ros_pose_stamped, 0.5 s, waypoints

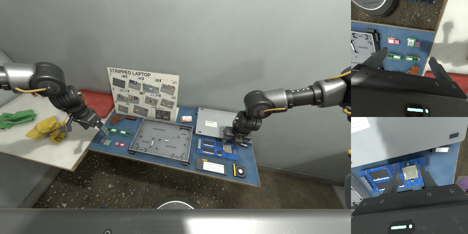R 434 -287 54, 5 -1 -100, -20 -98 0, 55. L 458 388 143, 0 0 -100, 31 95 0, 110. Base. Head 0 50. Camera 127 0 641, 64 0 -77, 0 -100 0
right_pose: {position: {x: 0.4337, y: -0.2867, z: 0.0543}, orientation: {x: 0.994, y: -0.103, z: 0.026, w: 0.002}}
right_gripper: {position: 0.0547}
left_pose: {position: {x: 0.4577, y: 0.3883, z: 0.1432}, orientation: {x: 0.156, y: 0.988, z: -0.002, w: 0.000}}
left_gripper: {position: 0.1100}
base: {forward: 0.0000, left: 0.0000, turn_left: 0.000}
head: {pan: 0.002, tilt: 0.877}

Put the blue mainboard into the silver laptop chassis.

right_pose: {position: {x: 0.4360, y: -0.2864, z: 0.0276}, orientation: {x: 0.994, y: -0.106, z: 0.025, w: 0.003}}
left_pose: {position: {x: 0.4578, y: 0.3885, z: 0.1430}, orientation: {x: 0.156, y: 0.988, z: -0.002, w: 0.000}}
head: {pan: 0.002, tilt: 0.876}
